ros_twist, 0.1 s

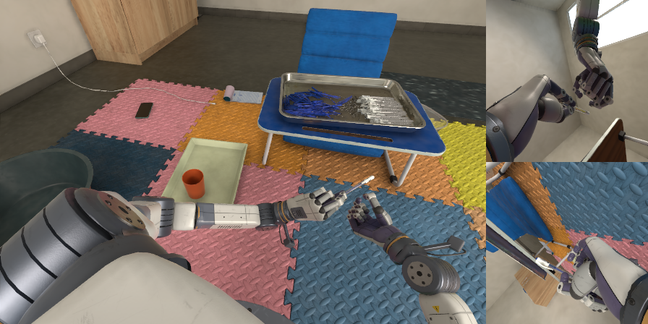R 590 64 233, 43 84 33, 28 22 -94, 15, tips 17 26 107, 17 68 108, 6 43 74, -10 41 64, -21 39 58. L 552 101 230, 91 -35 22, 40 61 -68, 0, tips 15 -40 124, 24 -50 126, 6 -55 125, -10 -42 57, -22 -41 52. Base. Head 42 46. Camera 110 54 735, 51 47 -72, 67 -74 0

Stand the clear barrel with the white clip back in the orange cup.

right_twist: {linear: {x: -0.034, y: -0.059, z: -0.028}, angular: {x: 0.00, y: 0.00, z: 0.00}}
right_gripper: {position: 0.015}
right_thumb: {thumb_x: 0.000, thumb_y: 0.000, thumb_z: 0.000}
right_index: {index_x: 0.000, index_y: 0.000, index_z: 0.000}
right_middle: {middle_x: 0.000, middle_y: 0.000, middle_z: 0.000}
right_ring: {ring_x: 0.000, ring_y: -0.002, ring_z: 0.018}
right_little: {little_x: 0.000, little_y: 0.000, little_z: 0.000}
left_twist: {linear: {x: 0.000, y: 0.000, z: 0.000}, angular: {x: 0.00, y: 0.00, z: 0.00}}
left_gripper: {position: 0.000}
left_thumb: {thumb_x: 0.000, thumb_y: 0.000, thumb_z: 0.000}
left_index: {index_x: 0.000, index_y: 0.000, index_z: 0.000}
left_middle: {middle_x: 0.000, middle_y: 0.000, middle_z: 0.000}
left_ring: {ring_x: 0.000, ring_y: 0.000, ring_z: 0.000}
left_little: {little_x: 0.000, little_y: 0.000, little_z: 0.000}
cmd_vel: {linear: {x: 0.000, y: 0.000}, angular: {z: 0.00}}
head: {pan: 0.00, tilt: 0.00}
